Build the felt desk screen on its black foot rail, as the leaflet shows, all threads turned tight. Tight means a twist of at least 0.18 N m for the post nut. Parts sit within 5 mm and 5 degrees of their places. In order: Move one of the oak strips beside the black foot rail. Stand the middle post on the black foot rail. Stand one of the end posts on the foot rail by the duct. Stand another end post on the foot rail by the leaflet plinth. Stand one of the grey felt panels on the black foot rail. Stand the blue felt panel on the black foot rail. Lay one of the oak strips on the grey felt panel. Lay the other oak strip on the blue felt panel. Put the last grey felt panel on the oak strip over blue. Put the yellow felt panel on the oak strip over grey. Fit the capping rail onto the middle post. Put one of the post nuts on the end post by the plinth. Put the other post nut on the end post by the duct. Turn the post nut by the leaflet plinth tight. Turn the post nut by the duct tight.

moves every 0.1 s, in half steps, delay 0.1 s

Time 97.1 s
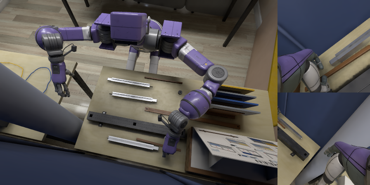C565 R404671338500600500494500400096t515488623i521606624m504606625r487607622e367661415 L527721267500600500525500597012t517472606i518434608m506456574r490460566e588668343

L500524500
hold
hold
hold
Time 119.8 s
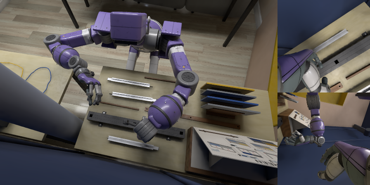C565 R440661309499538408576441474024t515527624i523566625m506567625r490540566e368673408 L498694293509568573512426567017t517476606i517430607m506457574r490460566e547654328

R427568524566550452500e496508517
R437564537561548459500e498504514
R448558546556544466500e498502512
R457550550549540473500e499498510
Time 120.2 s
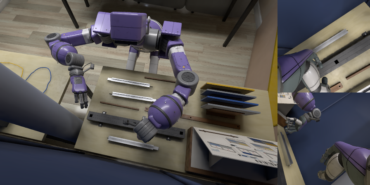C565 R423677314492579439535445424024t515527624i523566625m506567625r490540566e367674413 L498694293509568573512426567017t517476606i517430607m506457574r490460566e547654328

R463546556545538478500e499500508
R472536556542534482500e499502504
R475532556538530485500e500504502
R479526553535526489500e499500504
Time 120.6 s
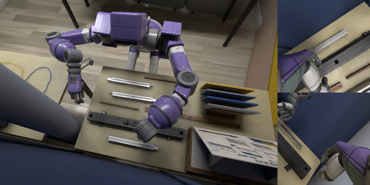C565 R415687327495595470503470405024t515527624i523566625m506567625r490540566e367674415 L498694293509568573512426567017t517476606i517430607m506457574r490460566e547654328

R483522549529522492500e499498506
R486516542523518495500e500502502
R489512536520514495500
R494508527516510498500
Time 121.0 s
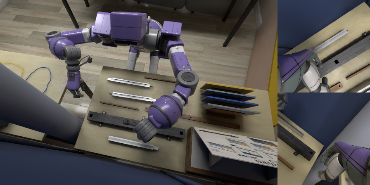C565 R412692338499600491486491401024t515527624i523566625m506567625r490540566e367674417 L498694293509568573512426567017t517476606i517430607m506457574r490460566e547654328

R496504517510506499500
R497504508506504499500
hold
hold
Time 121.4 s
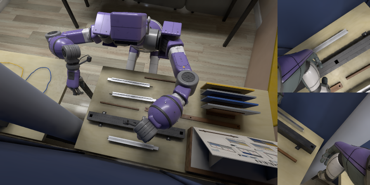C565 R411693343500600500480500402024t515527624i523566625m506567625r490540566e366674417 L498694293509568573512426567017t517476606i517430607m506457574r490460566e547654328

hold
Lt500500501i500499502
Lt501504507i499494509m500500508
Lt502516516i501481517m499490530
Lt500527517i503471515m499462547
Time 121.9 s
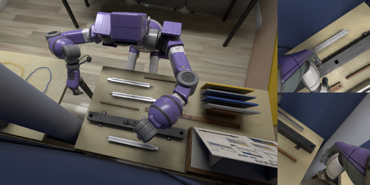C565 R411694343500600500480500402024t515527624i523566625m506567625r490540566e366674417 L498694293509568573512426567021t517478610i516426613m506457578r490460566e547654328

Lt500531510i507473508m500440542
Lt498521502i505484501m501446522
Lt498510499i504493499m501472503
Lt498504499m501489499
